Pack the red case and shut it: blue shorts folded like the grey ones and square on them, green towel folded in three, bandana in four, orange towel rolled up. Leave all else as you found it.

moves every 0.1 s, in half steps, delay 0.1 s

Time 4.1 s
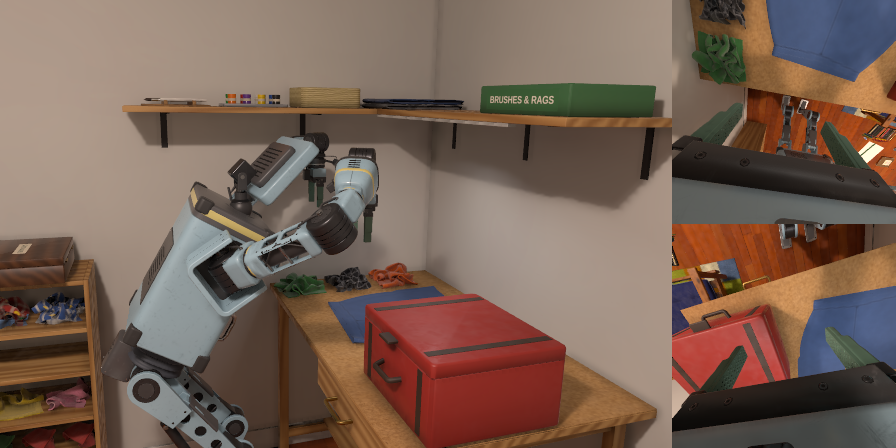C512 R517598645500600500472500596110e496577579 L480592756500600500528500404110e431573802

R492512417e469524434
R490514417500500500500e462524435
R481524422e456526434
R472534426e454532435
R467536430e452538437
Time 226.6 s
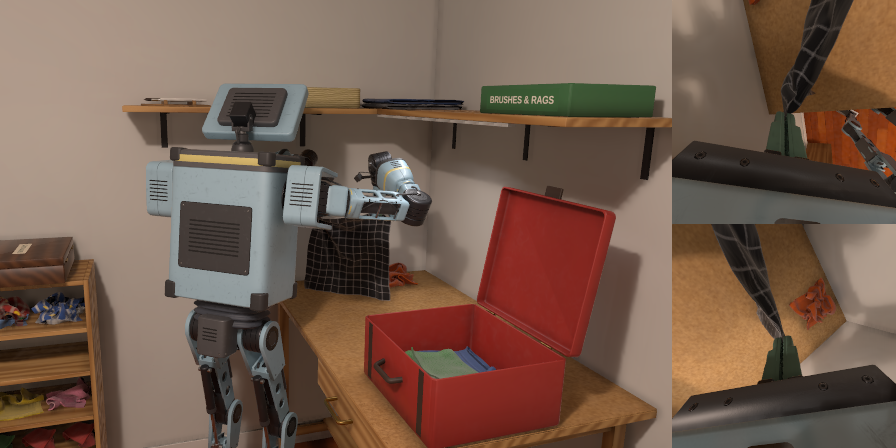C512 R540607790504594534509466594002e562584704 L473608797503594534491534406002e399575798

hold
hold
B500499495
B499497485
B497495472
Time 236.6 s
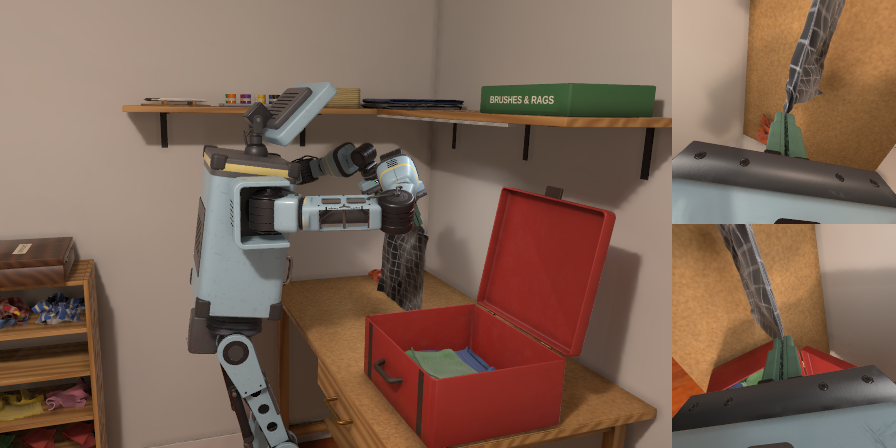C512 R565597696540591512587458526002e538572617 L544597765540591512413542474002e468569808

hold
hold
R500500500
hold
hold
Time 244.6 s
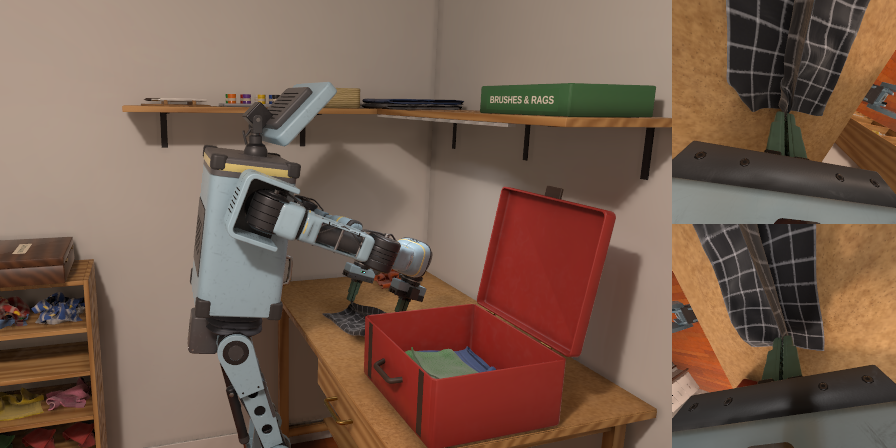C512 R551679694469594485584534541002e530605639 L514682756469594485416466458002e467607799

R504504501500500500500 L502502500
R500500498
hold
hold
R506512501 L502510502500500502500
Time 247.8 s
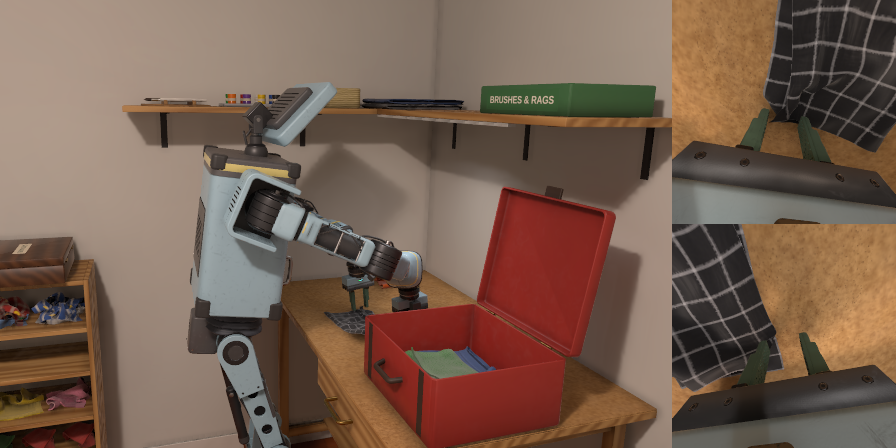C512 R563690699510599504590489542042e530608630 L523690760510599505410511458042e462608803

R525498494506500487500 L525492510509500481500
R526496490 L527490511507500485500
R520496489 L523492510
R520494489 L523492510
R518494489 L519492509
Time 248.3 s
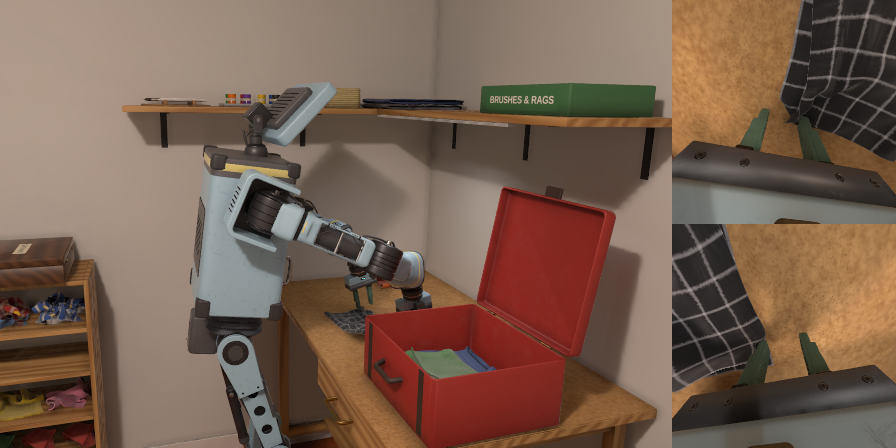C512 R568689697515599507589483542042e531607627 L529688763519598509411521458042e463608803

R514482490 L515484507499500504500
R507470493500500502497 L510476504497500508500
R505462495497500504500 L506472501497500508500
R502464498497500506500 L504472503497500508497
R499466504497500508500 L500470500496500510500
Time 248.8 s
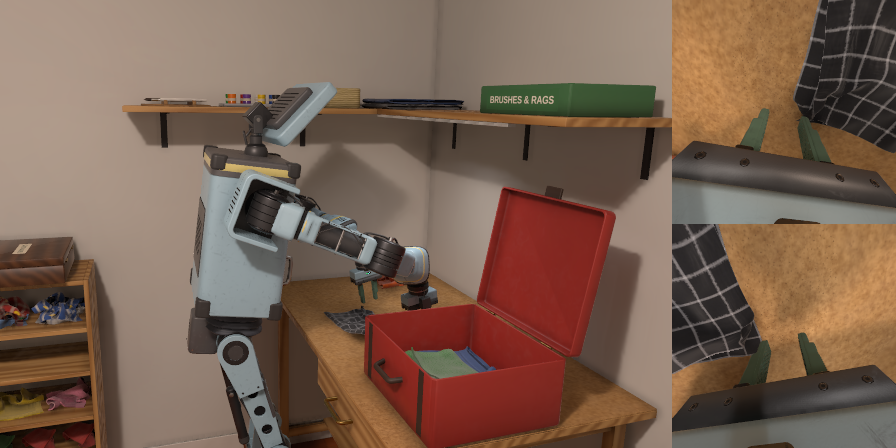C512 R571683695514599506589485542039e533603625 L532682764514599507411516458042e465605803

R494468509496500511500 L494470499496500511500
R490468512496500511500 L491470494494500511500
R489468514494500511497 L490468496494500511500
R492468513494500511500 L490468496496500511500
R492470513496500511500 L492470497496500511497
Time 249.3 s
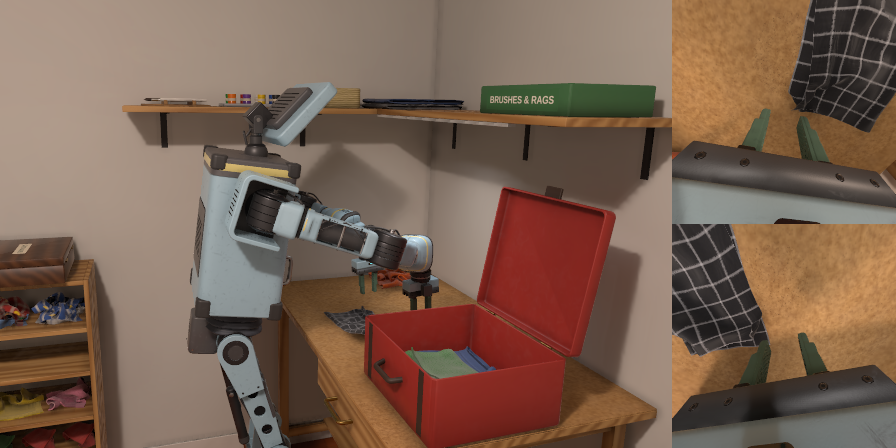C512 R569674698504600502590496543036e534599631 L530673763504600502410505458039e466601804

R495482507 L494484497
hold
hold
hold
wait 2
R491502507498514500500 L494502489500490500500
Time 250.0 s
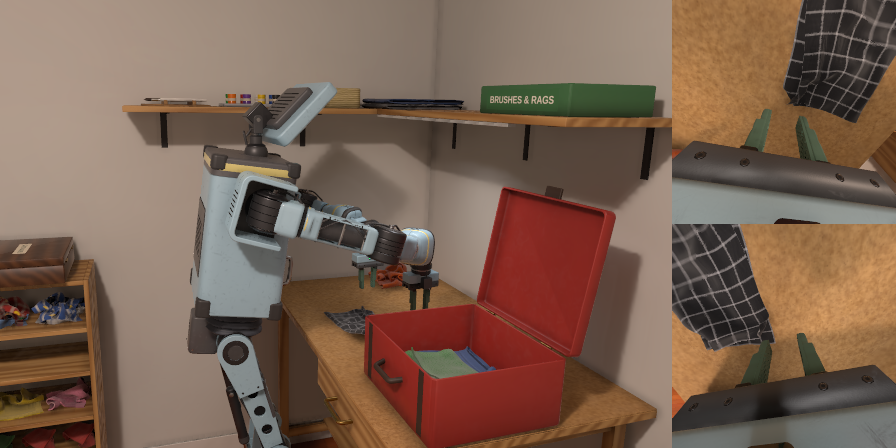C512 R568670699500600501591500542036e534598632 L529671763500600500409500457036e466600804

R483504515498530500500 L487504480500480500500e500500498
R479504519500534500500 L484504475500478500500
R479502519500536500500 L484504475498478500500
R479504519500536500500 L484506475498476502500
R479504519500534500500 L484506477500476500500
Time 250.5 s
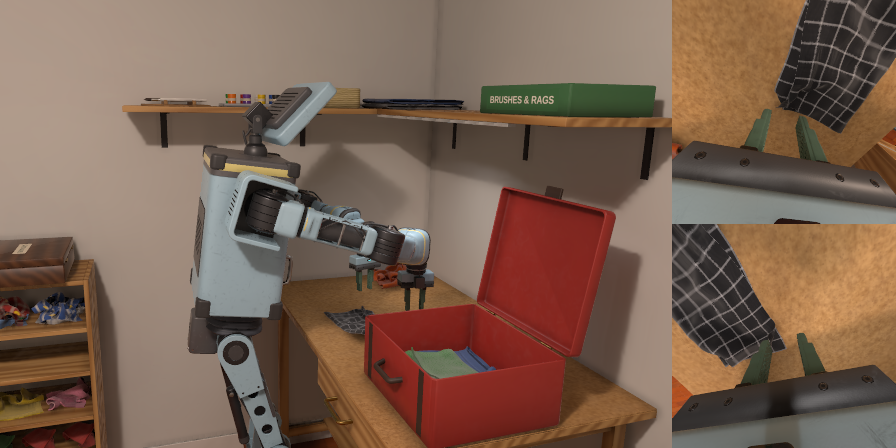C512 R563671703500600500599500515036e533599635 L526672757500600500419500442036e466601803

R479504519500534500500 L484504477500478500500
R479504519500534500500 L484504477500478500500
R479504519500534500500 L484504475500478500500
R479504519500536500500 L484506475500478502500
R479504519500536498500 L486506477500476500500
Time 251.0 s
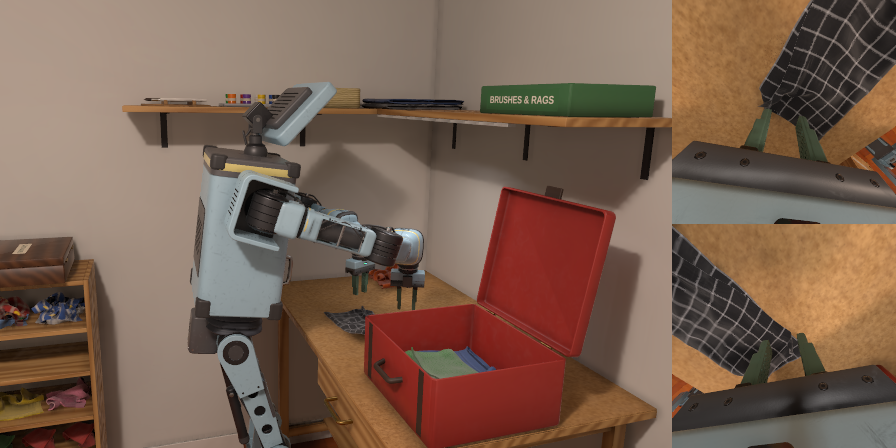C512 R557672708500600500598500482036e531601638 L521673750500600500434500425036e466604802

R481504519500534498500 L486504475500476500500
R478504521500534500500 L484506475500478500500
R479504519500536500500 L484506477500478500500
R479504517500536500500 L484504477500478502500
R479504519500534500500 L484504475500478502500
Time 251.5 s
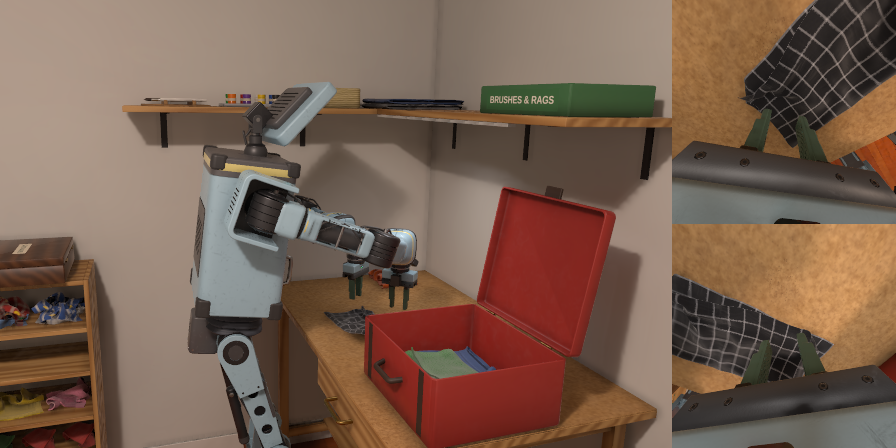C512 R552673714500600500586500450036e530603641 L517674744500600500452500412036e466608800

R478502521500534500500 L484506475500478500500e505508493
R479502519500534500500 L484506475500476500500
R479504519500534500500 L484504477500476500500
R481504519500534500500 L486504477500478500500
R479504519500536500500 L484506475500478500500
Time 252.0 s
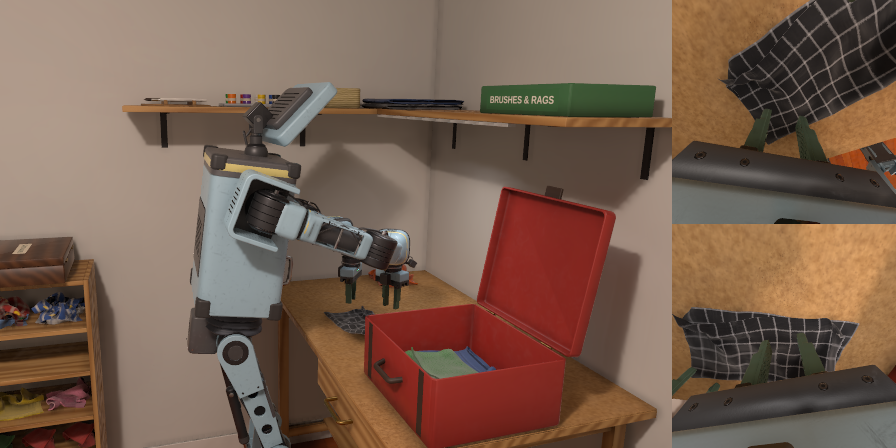C512 R546674719500600500565500424036e528605646 L513676737500600500472500404036e467611797

R479504519500536500500 L484506475500478500500
R479504519500534500500 L486504475500478500500
R479504519498534500500 L484504477500478500500
R479504519498536500500 L484504477500476500500
R479504519500536498500 L484504475500476500500
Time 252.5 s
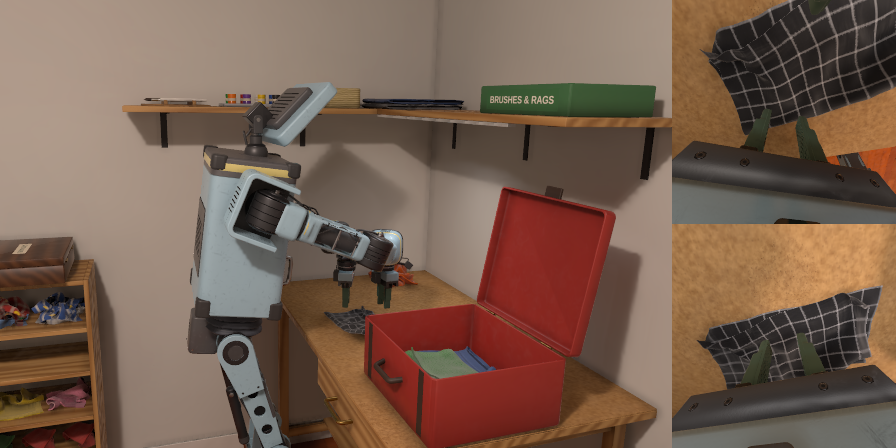C512 R540675724500600500536500407036e525607650 L508677730500600500494500400036e467616794

R479504519500534498500 L484506475500478500500
R479502519500532500500 L486504477500480500500
R488502512500520500500 L490502486500488500500
L497502495500496500500
hold
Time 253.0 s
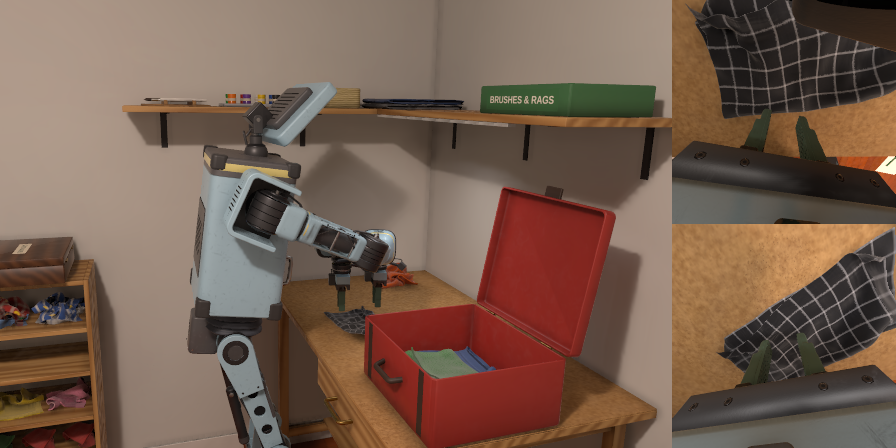C512 R535676728500600500511500401036e523609653 L505678725500600500511500401036e467619791

hold
hold
hold
R500498498
hold
hold
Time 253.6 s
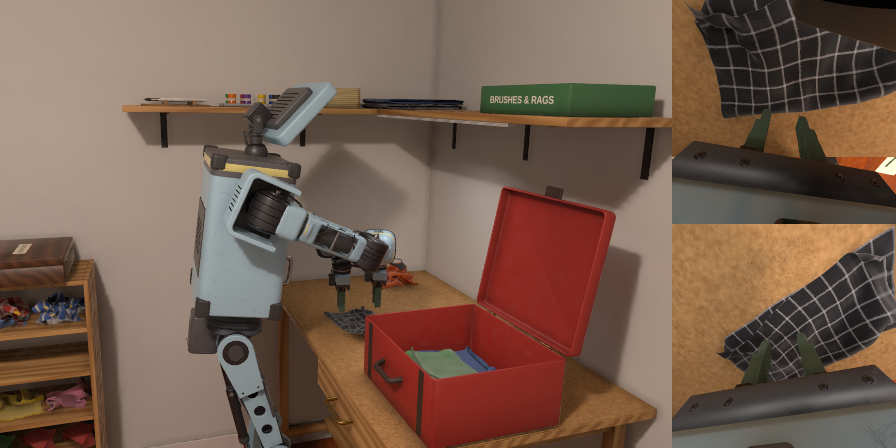C512 R535676728500600500511500401036e523608653 L505678725500600500511500401036e467619791

hold
B500501505
B501503518
B502506536
B503509551
B503511558
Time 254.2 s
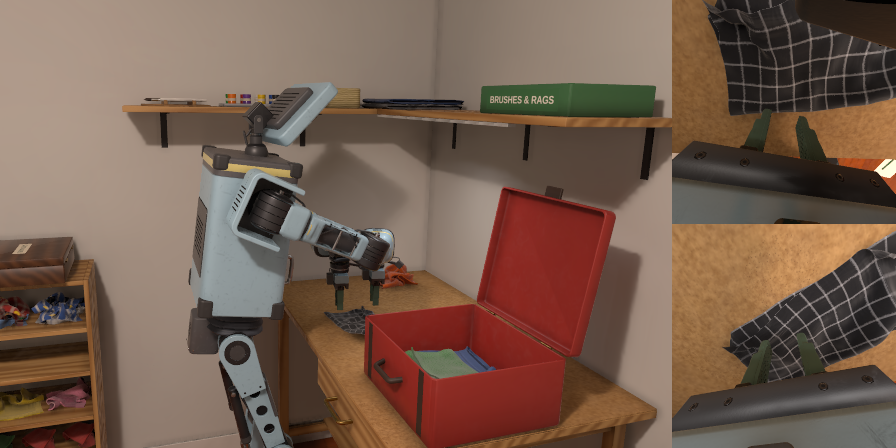C512 R531676737500600500519500402036e525608664 L501678732500600501518501402036e456619797

B503510556
B503508547
B502505531
B501502513
hold
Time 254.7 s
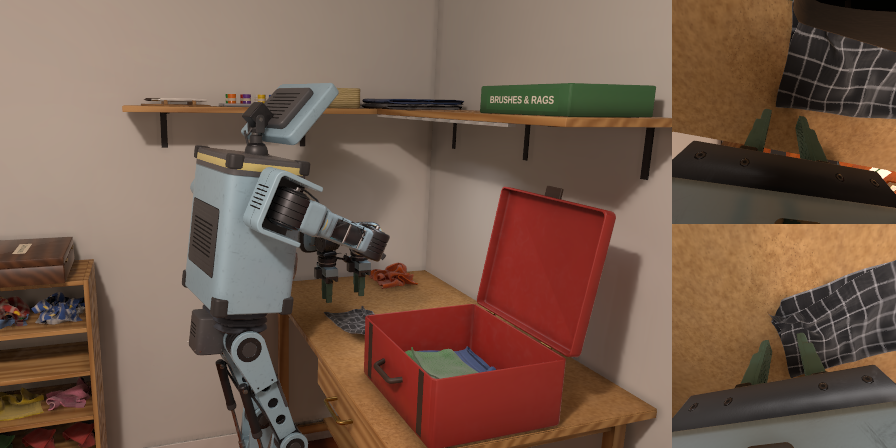C512 R520676757500600500535500406036e527608682 L491678747500600500535500406036e438619802

hold
hold
hold
hold
R496518499498500500500 L502514502498500500500
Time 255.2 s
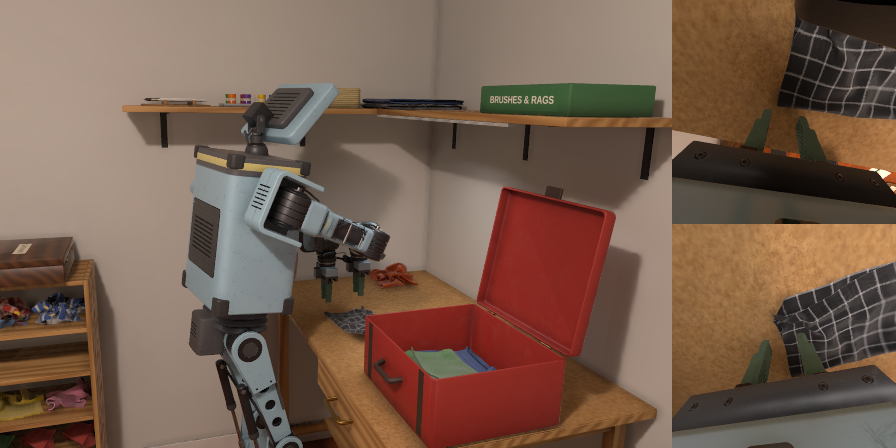C512 R520676757500600500535500406036e527608681 L492678747500600500534500406036e439619802

R492536499 L502526502
R490546500498500500500 L501532504496500499500
R494542501498500498500 L503532505
R496542501 L502534502
R498542500 L500536500
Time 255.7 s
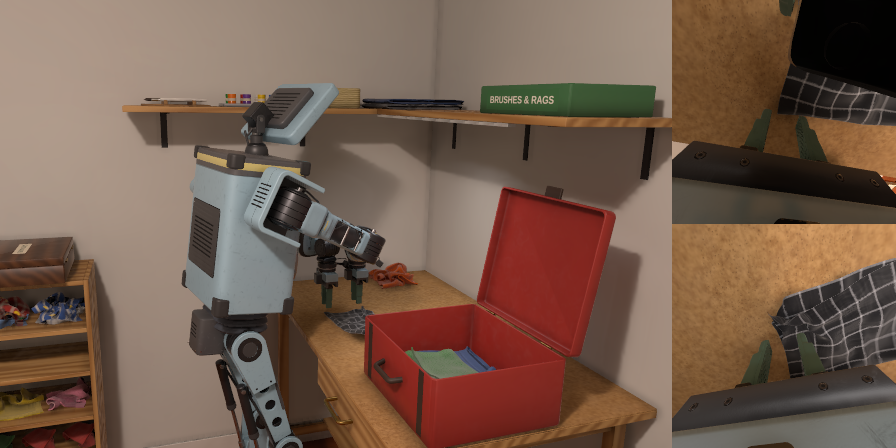C512 R518686757501600498535498406036e522613684 L492686748500600498535498406036e437622801

R500538498 L500536500
R500532500 L500530500
R500518500 L500518500
R500506500
hold
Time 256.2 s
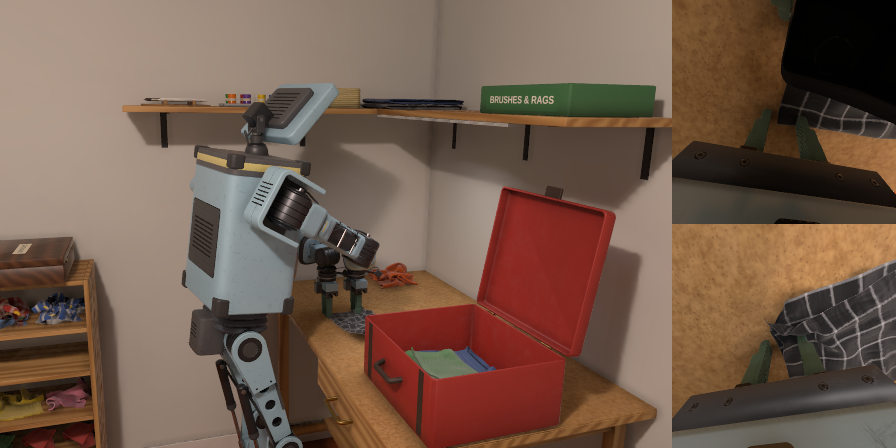C512 R518693757501600498535498406037e519615685 L492693748501600498534498406036e436624800

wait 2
L500502500
R500504500 L502504500
L502506500
R500506498500500502496 L502506500500500500497
hold
R501506496500502500495 L504506499500500500494
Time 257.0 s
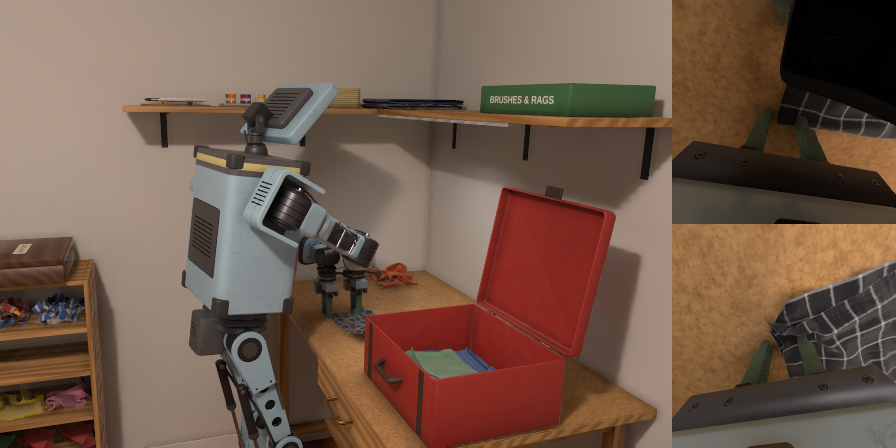C512 R518694757501600498535498406033e519615685 L492693748501600498534497406033e436624799

R501506494 L504508499
R501506496500500500494 L502508498500498500496
R503506494 L503506496
R503506496498500500496 L503506496500500500494
R503506494
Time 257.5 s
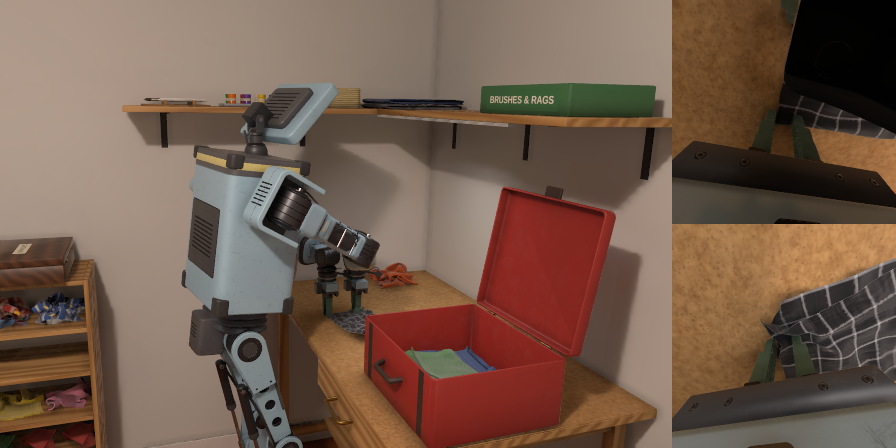C512 R518693756502600497535497406020e519615684 L493693747501600497535497406020e436625799

R503506494498500500495 L503508496498500500494
R503506492 L503508494
R503506494 L503508492498500500500
hold
L503508492
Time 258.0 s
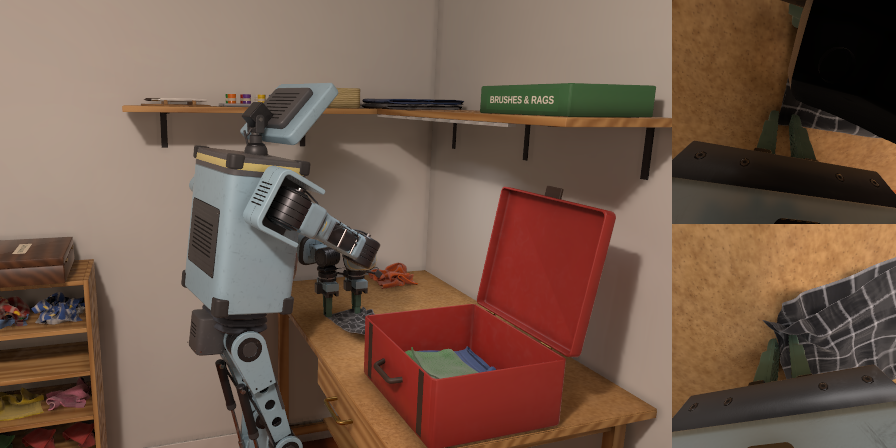C512 R518693755502600496535496406015e520615684 L493693747502600496535496406017e436625799

L503508492498500500496
L503508492498500500509
R502500500500500500500 L502500500500500500500
hold
hold
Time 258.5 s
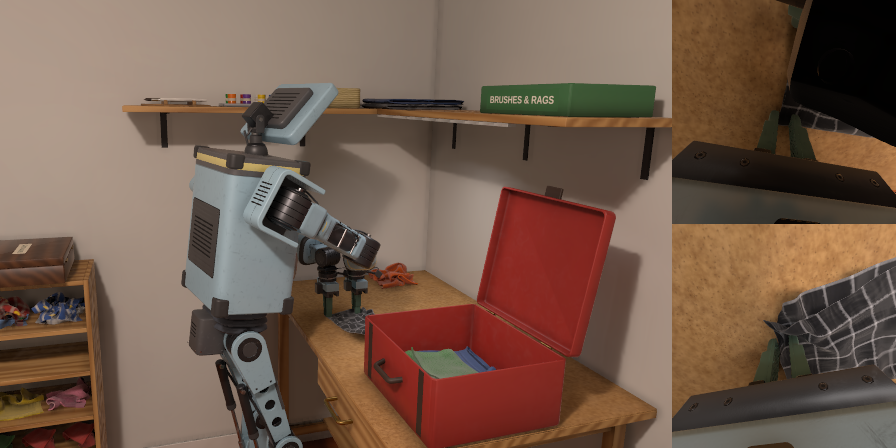C512 R518693755502600496535496406015e520615684 L493693747501600497535496406016e436625799

hold
hold
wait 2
R498504500502500500500 L500502498502500500500
R498504500504500503500 L498504500504500503500
R500504500504500503500 L498504500
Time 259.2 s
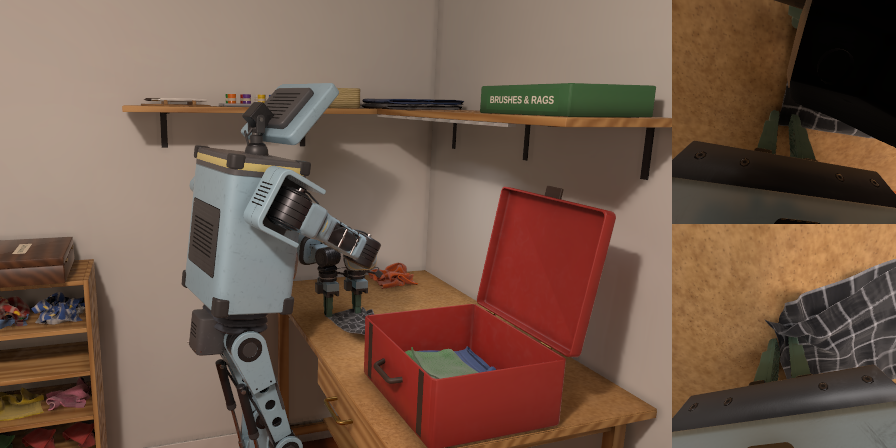C512 R519693755502600497535497406015e520616683 L493693747501600498535497406016e437625799

R500506500504500503500 L500506500504500503500
R500506500504502503500 L500506500504502503500
R500508500504502503496 L500508500504502503495
R500508498 L500508498
R501508496502500500496 L499508496500500500495
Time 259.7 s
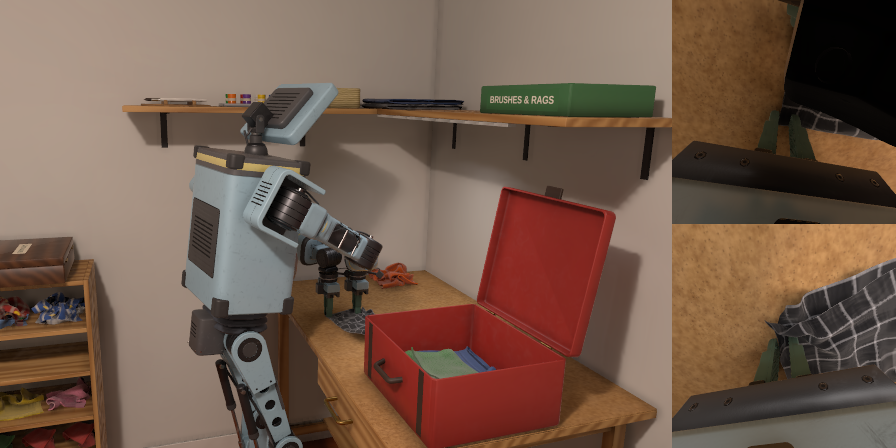C512 R519693755500600501534501406012e521616681 L493693747500600501534501406013e438625798

R501508494500500500500 L501508494
R503508494 L502508490
hold
hold
hold
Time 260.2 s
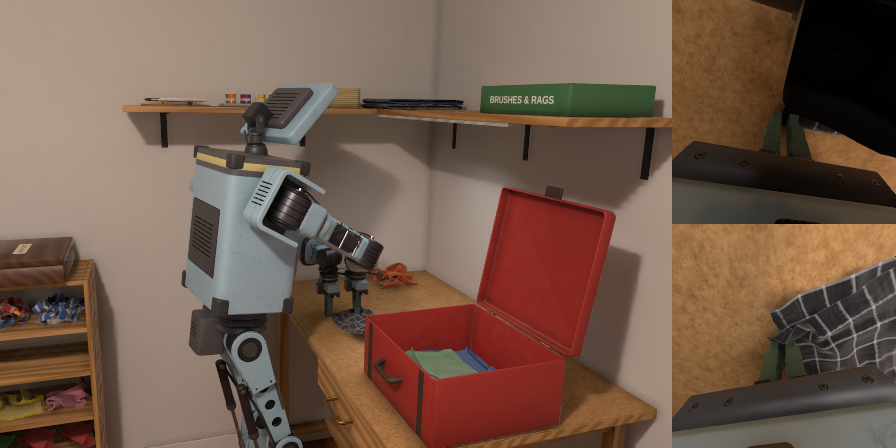C512 R518693755500600501534501406007e522616680 L494693746500600501535501406010e439625797

hold
R502500500 L502500500500500500500
hold
hold
hold
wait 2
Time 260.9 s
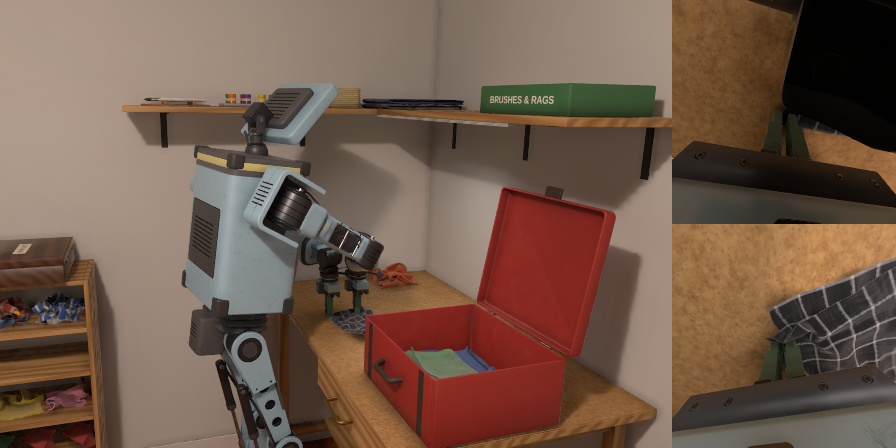C512 R519693755500600501534501406007e522616681 L494692747500600501534501406007e439625798

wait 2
R500504498500500500497 L498498498498500500503
R501506496 L498492498496500499513
R501506494 L498486500
R501506494 L498480502500500502510
R501506494498500500500 L498478502
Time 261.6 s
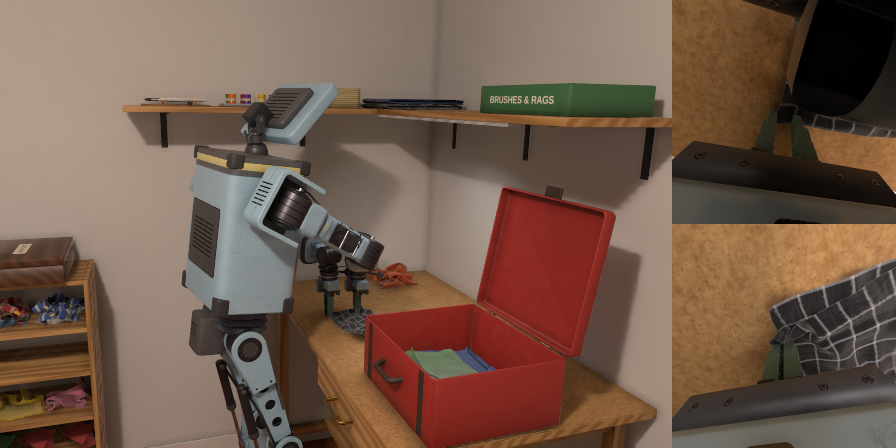C512 R519693755500600501534501406003e522616680 L494690746500600500534500406027e438624799

R501506492 L498480500
L500488500
L500496500
hold
L500500500
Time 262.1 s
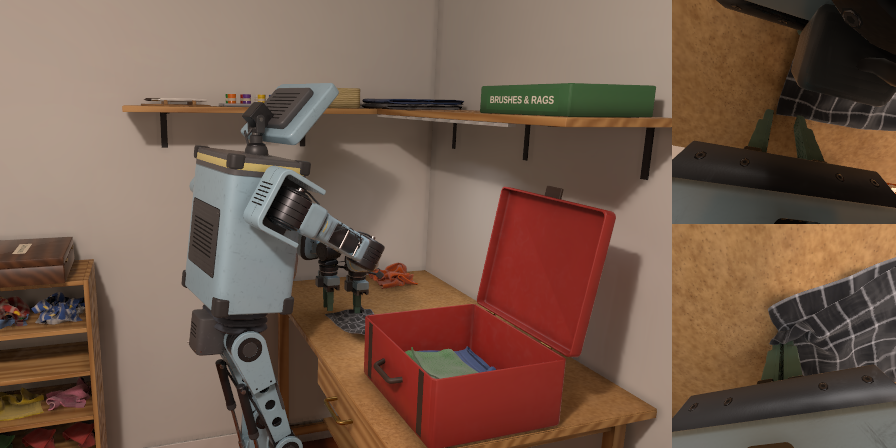C512 R519693754500600501535501406003e523616680 L493686746500600500534500406030e438623799

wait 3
R501490494 L503500496500500500506
R503476492 L503498494500500500512
R503464496 L503496492
R501464496 L501498494500500500503
R501464494 L501500494
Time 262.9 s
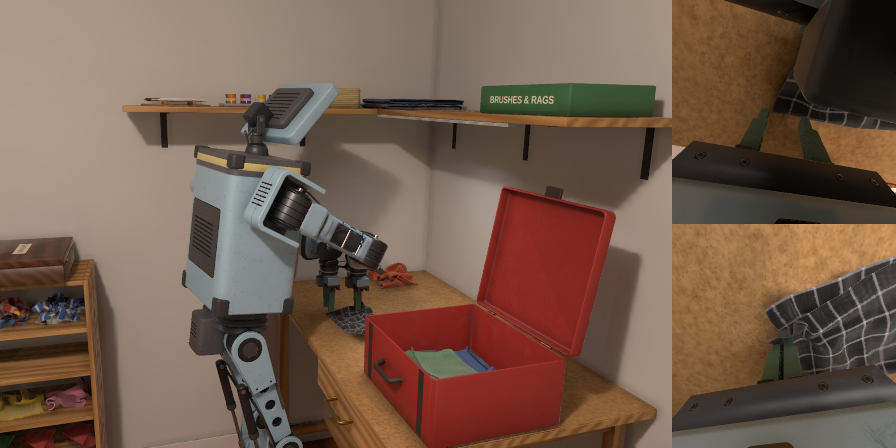C512 R519688753500600501535501406003e526614678 L494686745500600500534500406045e439623799

R503462492 L501502494500500500503
R506460491 L501502494
R506464491 L501500494
R503480494
hold
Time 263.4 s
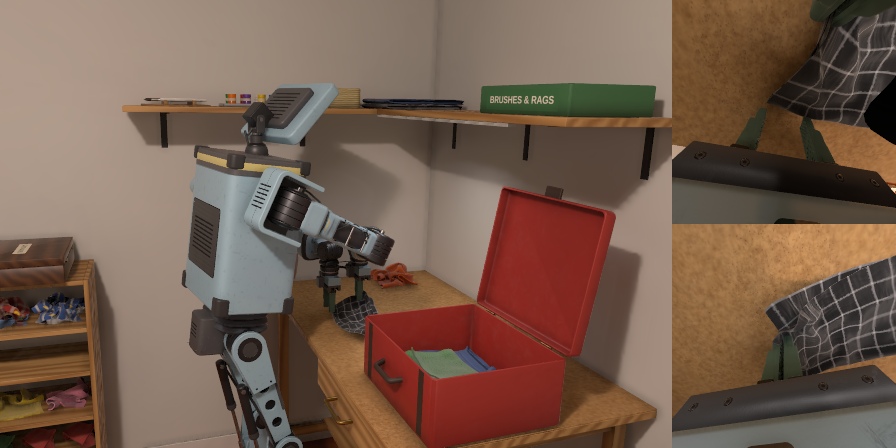C512 R520677751500600501534500406003e530610675 L494686744500600500534500406048e440623798

hold
hold
hold
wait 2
R504484489 L499480492501500494500
R508468479 L501460484502500490503
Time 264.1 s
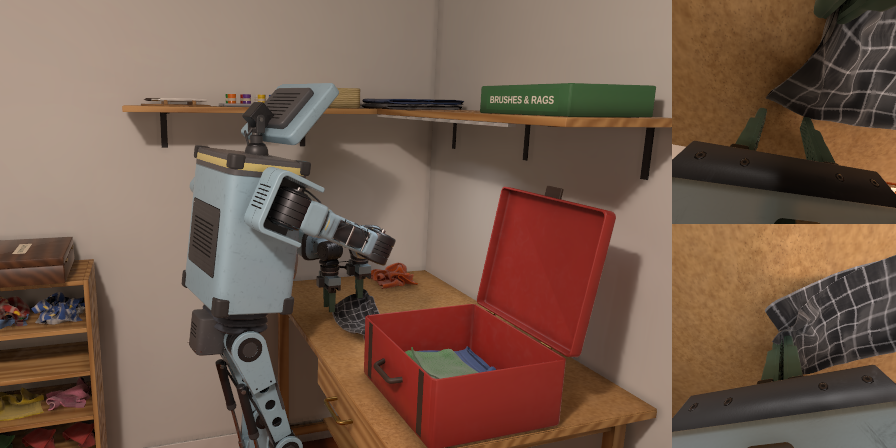C512 R521676750500600500534500406003e531610674 L494684743502600500535500406048e440623798

R511462473 L501452482502500488500
R511464473 L499454482504500489500
R512464476 L501454482504500489500
R510464475 L503454480504500489500e516486499
R509470473 L504462478504500490500e519488495
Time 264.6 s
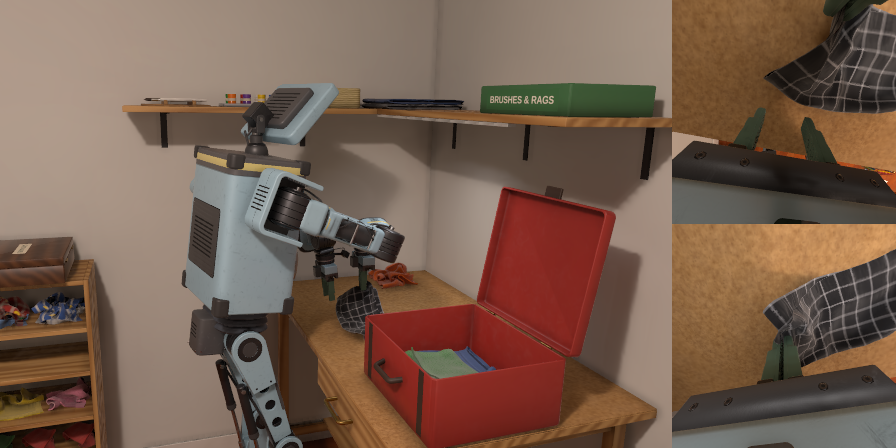C512 R524666743500600500534500406003e538605667 L495671738513599504534499406051e443620798

R511476471 L506468477502500490503e520496491
R511480471 L506472475502500490500e520500487
R511478471 L508470475504500490500
R513476474 L508468475504500490500
R511480473 L506474475501500492500
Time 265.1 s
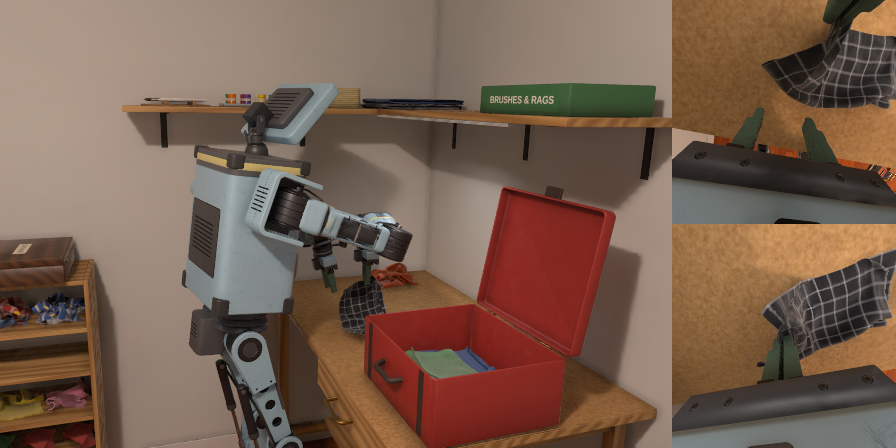C512 R527659735500600501534500406003e542603659 L497662731522597506534498406054e449620795

R507488485 L504484487501500494500
L501494496
R498500500
hold
R500500500
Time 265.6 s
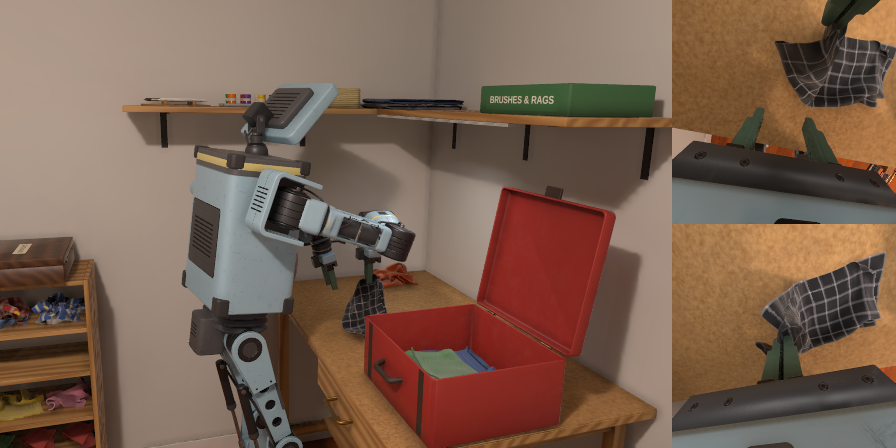C512 R528657733500600500534500406003e543602657 L497660729525597507534498406054e450619794

hold
hold
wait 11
L503500509500512500500
L505498519500526498500
L506496523501532496500
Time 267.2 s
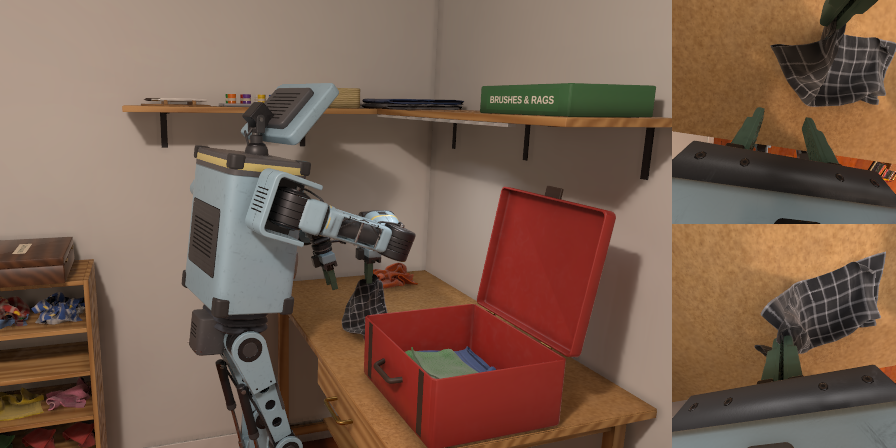C512 R528657733500600500534500406003e543602657 L498660731526596505525498403054e449618796

L505496521500532498500
L505496521500532498500
L507498521500532498497
L505498521500532498500
L507496521501532496500
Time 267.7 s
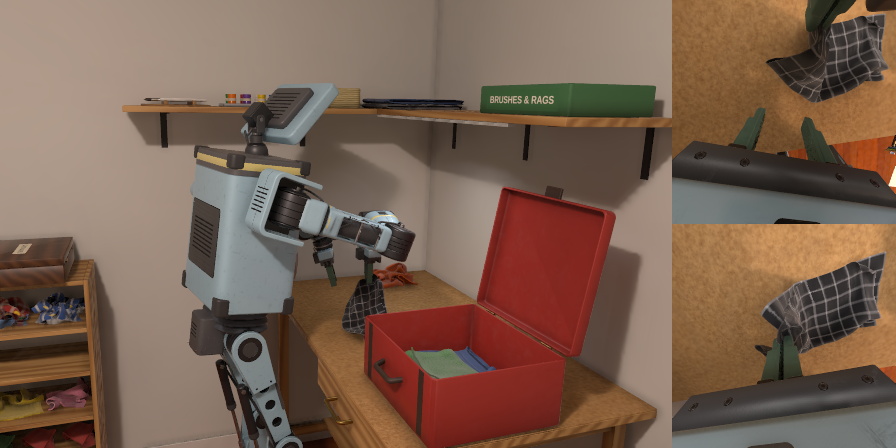C512 R528658733500600500534500406003e543602657 L499659737528596497494498400051e443612804

L505496521500530498500e482474525
L505498521500530498500e482474523
L505496521500532498500
L505498521500532498500
L506496523501530496500
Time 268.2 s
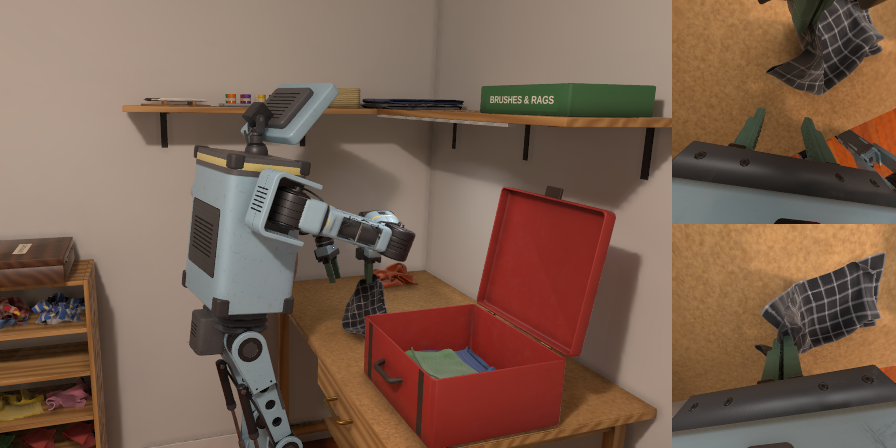C512 R528658733500600500534500406003e543602657 L500658743528595488464499407051e438606810

L505498521501530496500
L510500512496532497500
L515502505492532497497
L518504503491532494500
L518504501491532492500
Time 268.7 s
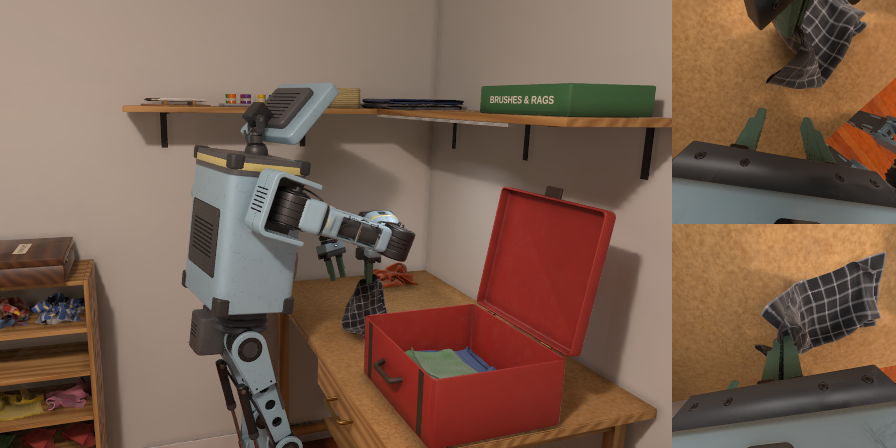C512 R528658733500600500534500406003e543602657 L503658746526594476438497422048e434603813

L518502501491532492500
L518502501491534494500
L518504501491534494500
L518504501493532495500
L516504501493532495500
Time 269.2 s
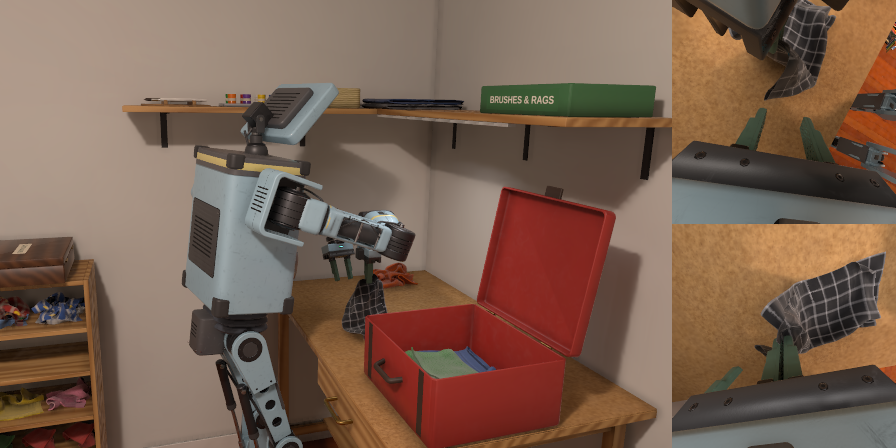C512 R528658733500600500534500406003e543602657 L508659747521590461416496445048e435603813

L516502501491534494500
L514504502491534494500e513500494
L516504503491532492500e517500493
L516504503491532492500
L514504502493534495497
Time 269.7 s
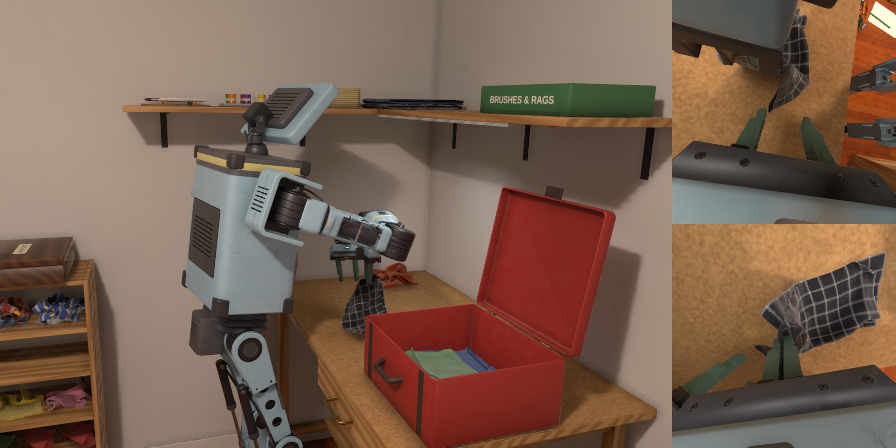C512 R528658733500600500534500406003e543602658 L513660747511585448403497475048e439604811

L516502503493534495500
L514506500493530495500
L509526485496518497500
L503542470
L500550465
